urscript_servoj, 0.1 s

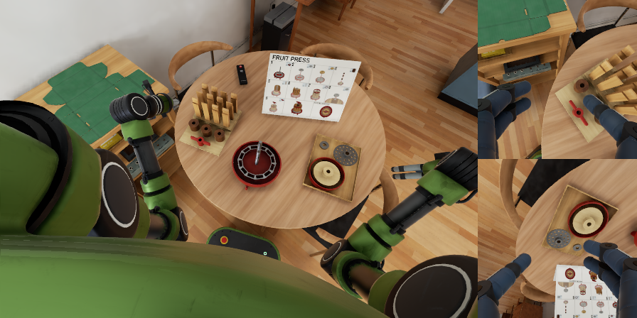R joints 30 6 125 -11 -89 -139, 489 -440 1038, 30 13 -95, -38 93 0, 65, tips 0 -42 146, 12 40 146, -12 40 146. L joints 34 -2 129 33 -86 98, 488 439 1038, 40 40 -82, 70 -71 0, 65, tips 0 41 145, 12 -41 147, -12 -41 147. Torso joints 681. Base. Camera 91 17 1665, 41 12 -90, 29 -96 0
servoj([0.5227, 0.1109, 2.1737, -0.1992, -1.5500, -2.4314]) # right
rq_move(124) # right
set_thumb([0.000, -0.042, 0.146]) # right
set_index([0.012, 0.040, 0.146]) # right
set_middle([-0.012, 0.040, 0.146]) # right
servoj([0.5912, -0.0379, 2.2514, 0.5803, -1.5080, 1.7144]) # left
rq_move(124) # left
set_thumb([0.000, 0.041, 0.145]) # left
set_index([0.012, -0.041, 0.147]) # left
set_middle([-0.012, -0.041, 0.147]) # left
set_torso([0.681])
set_base([0.000, 0.000, 0.0000])

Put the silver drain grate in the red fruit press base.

servoj([0.5215, 0.1095, 2.1742, -0.2001, -1.5491, -2.4304]) # right
rq_move(123) # right
set_thumb([0.000, -0.042, 0.145]) # right
servoj([0.5926, -0.0379, 2.2504, 0.5813, -1.5074, 1.7129]) # left
rq_move(123) # left
set_thumb([0.000, 0.042, 0.145]) # left
set_torso([0.656])
set_base([0.000, 0.000, 0.0004])
